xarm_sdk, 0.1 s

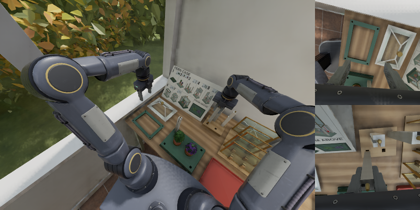R 573 -105 200, 0 0 -100, -22 -98 0, 19. L 402 318 285, 0 0 -100, 99 -12 0, 68. Base. Camera 40 38 740, 56 30 -77, 48 -88 0
right.set_servo_cartesian([573.3, -105.1, 200.3, -179.8, 0.1, -12.8])
right.set_gripper_position(151)
left.set_servo_cartesian([402.3, 318.3, 285.0, 179.8, 0.1, 83.2])
left.set_gripper_position(529)
base.move(0.0, 0.0, 0.0)

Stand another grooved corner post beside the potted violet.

right.set_servo_cartesian([568.2, -105.6, 201.5, -179.8, 0.0, -12.8])
right.set_gripper_position(2)
left.set_servo_cartesian([402.3, 318.4, 285.0, 179.8, 0.0, 83.2])
base.move(0.0, 0.1, 0.0)
